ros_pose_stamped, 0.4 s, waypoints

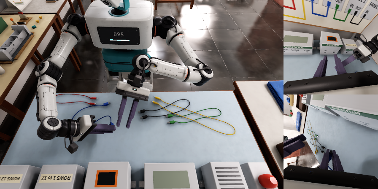R 539 -6 896, -30 64 -71, 30 -64 -71, 13. L 548 63 991, 73 -24 -64, 2 -93 37, 30. Base. Camera 781 160 1544, -57 -5 -82, -7 100 -1
right_pose: {position: {x: 0.5388, y: -0.0060, z: 0.8960}, orientation: {x: -0.901, y: -0.202, z: 0.084, w: 0.375}}
right_gripper: {position: 0.0128}
left_pose: {position: {x: 0.5484, y: 0.0631, z: 0.9906}, orientation: {x: 0.902, y: 0.086, z: 0.387, w: 0.169}}
left_gripper: {position: 0.0298}
base: {forward: 0.0000, left: 0.0000, turn_left: 0.000}

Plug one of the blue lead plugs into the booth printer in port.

right_pose: {position: {x: 0.5565, y: -0.0008, z: 0.9000}, orientation: {x: -0.897, y: -0.121, z: 0.056, w: 0.421}}
right_gripper: {position: 0.0002}
left_pose: {position: {x: 0.5096, y: 0.0144, z: 0.9226}, orientation: {x: 0.890, y: 0.202, z: 0.287, w: 0.291}}
base: {forward: 0.0001, left: -0.0001, turn_left: 0.000}
